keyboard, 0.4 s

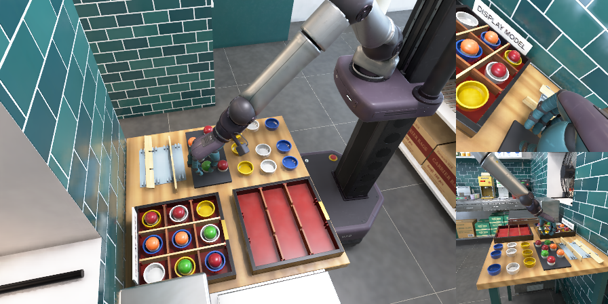R -70 758 562, -2 100 -1, -97 -2 -25, 17, tips 15 31 125, 21 63 126, 4 63 125, -13 64 122, -28 65 110. Base. Camera 831, 0 77 64, 100 0 0

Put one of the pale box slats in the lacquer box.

> a77 f3 w39 e2 l1 x1
